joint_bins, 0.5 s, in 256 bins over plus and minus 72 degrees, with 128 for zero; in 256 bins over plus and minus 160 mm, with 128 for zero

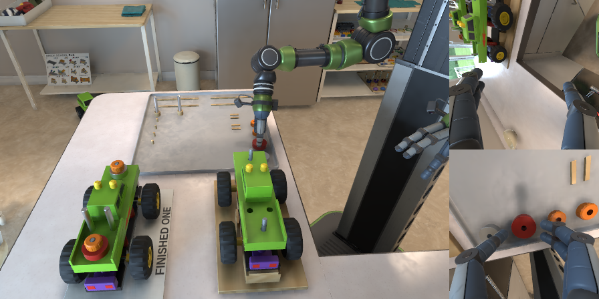R joints 26 -19 112 37 -80 107, 359 -286 961, -1 -2 -100, -71 -70 2, 52, tips 0 -35 145, 12 34 146, -12 34 147. L joints -21 -40 145 0 -100 1, 297 141 1100, 65 -24 -72, -68 25 -69, 126, tips 0 75 145, 12 -74 147, -12 -74 147. Torso joints 831. Base. Camera 965 287 1567, -49 -61 -63, -78 63 0

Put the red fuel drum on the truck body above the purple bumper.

127 129 124 128 130 127 105 128 128 128 128 128 128 128 128 128 128 128 128 128 128 128 255 128 128 128 128 128 128 128 128 128 128 128 128 128
